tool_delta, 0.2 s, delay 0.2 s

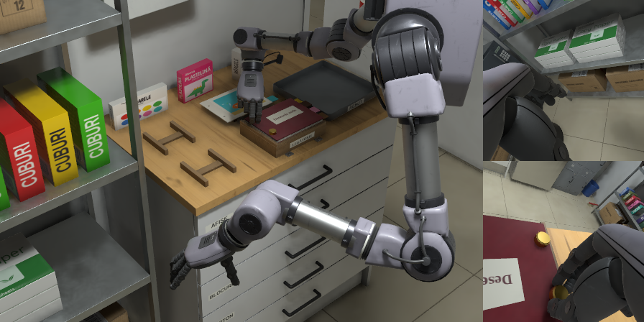R 39 1165 1806, -2 100 0, -4 0 -100, 14, tips 15 31 124, 22 60 126, 5 60 126, -12 43 56, -28 40 51. L -74 1060 1041, 0 100 0, 98 0 -19, 96, tips 15 12 123, 26 -105 124, 5 -106 125, -16 -106 122, -40 -102 103. Base. Camera 1239, 0 59 81, 100 0 0

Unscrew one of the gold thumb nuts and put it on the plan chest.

R501499494499502478486t500510498i500493497m500493497r500499501l500501500 L500500500500500500500 B500500500
